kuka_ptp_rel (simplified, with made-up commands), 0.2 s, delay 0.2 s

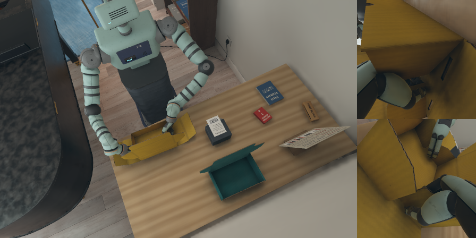R joints 44 33 -15 72 100 -93 -46, 572 -210 16, 18 0 -98, 8 100 2, 0, tips 17 37 103, 18 47 105, 3 48 105. L joints 72 38 -84 93 31 -39 17, 561 9 17, 66 9 -75, -11 99 3, 0, tips 14 -37 101, 18 -48 103, 3 -46 102. Torso joints 221. Base. Camera 1002 30 1250, -40 5 -92, 36 93 -11

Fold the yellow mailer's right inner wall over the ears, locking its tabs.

R: GRIP(6.2)
R: SET_thumb({thumb_x 0.7, thumb_y -2.1, thumb_z -0.1})
R: SET_index({index_x 0.1, index_y 2.5, index_z 0.1})
R: SET_middle({middle_x 0.0, middle_y 1.0, middle_z 0.0})
